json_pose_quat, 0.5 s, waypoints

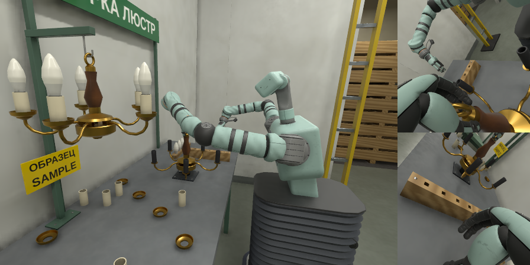R 462 -440 121, 0 0 -100, 50 87 0, 46, tips 13 10 105, 20 68 105, 5 68 106. L 571 2 239, 0 -1 -100, 42 91 -1, 22, tips 12 -22 104, 20 -57 105, 5 -56 105. Base. Camera 246 971 498, 25 -94 -24, -96 -26 2
{"right": {"position": [0.462, -0.440, 0.121], "rotation": [0.000, 0.257, 0.966, -0.002], "gripper": 0.046, "thumb": [0.013, 0.010, 0.105], "index": [0.020, 0.068, 0.105], "middle": [0.005, 0.068, 0.106]}, "left": {"position": [0.571, 0.002, 0.239], "rotation": [0.001, 0.214, 0.977, -0.004], "gripper": 0.022, "thumb": [0.012, -0.022, 0.104], "index": [0.020, -0.057, 0.105], "middle": [0.005, -0.056, 0.105]}, "base": [0.000, 0.000, 0.000]}

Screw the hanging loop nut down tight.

{"right": {"rotation": [0.000, 0.257, 0.967, -0.002], "thumb": [0.012, 0.009, 0.105], "middle": [0.005, 0.069, 0.106]}, "left": {"position": [0.571, 0.003, 0.239], "rotation": [-0.001, -0.214, 0.977, 0.002], "gripper": 0.030, "thumb": [0.012, -0.018, 0.104], "index": [0.020, -0.061, 0.105], "middle": [0.005, -0.061, 0.105]}}
